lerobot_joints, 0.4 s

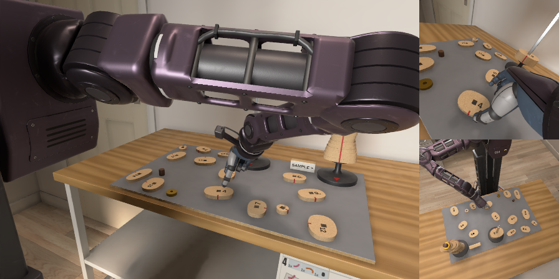R joints 52 87 -82 127 66 -26 38, 368 -222 63, -10 36 -93, 96 28 0, 43, tips 13 1 105, 13 77 105, 5 37 62, -8 34 56, -18 33 50. Torso joints 666. Base. Camera -207 -421 360, 87 37 -31, 39 -92 -1
{"j1.pos": 51.8, "j2.pos": 86.8, "j3.pos": -81.9, "j4.pos": 127.2, "j5.pos": 66.2, "j6.pos": -25.6, "j7.pos": 37.8, "grip.pos": 53, "thumb_x.pos": 12.8, "thumb_y.pos": 1.4, "thumb_z.pos": 104.8, "index_x.pos": 12.7, "index_y.pos": 76.9, "index_z.pos": 105.2, "middle_x.pos": 5.2, "middle_y.pos": 36.5, "middle_z.pos": 62.2, "ring_x.pos": -8.2, "ring_y.pos": 33.6, "ring_z.pos": 55.7, "little_x.pos": -17.7, "little_y.pos": 33.0, "little_z.pos": 50.3, "t1.pos": 666.2, "forward.pos": 0.0, "left.pos": 0.0, "turn_left.pos": 0.0}

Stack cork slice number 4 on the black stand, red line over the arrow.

{"j1.pos": 48.9, "j2.pos": 84.5, "j3.pos": -82.9, "j4.pos": 127.1, "j5.pos": 55.6, "j6.pos": -24.3, "j7.pos": 46.6, "grip.pos": 52, "thumb_x.pos": 12.7, "thumb_y.pos": 1.5, "thumb_z.pos": 104.8, "index_x.pos": 12.5, "index_y.pos": 76.9, "index_z.pos": 105.9, "middle_x.pos": 5.2, "middle_y.pos": 36.6, "middle_z.pos": 62.0, "ring_x.pos": -8.2, "ring_y.pos": 33.6, "ring_z.pos": 55.7, "little_x.pos": -17.5, "little_y.pos": 33.0, "little_z.pos": 50.4, "t1.pos": 666.1, "forward.pos": 0.1, "left.pos": 0.0, "turn_left.pos": 0.0}
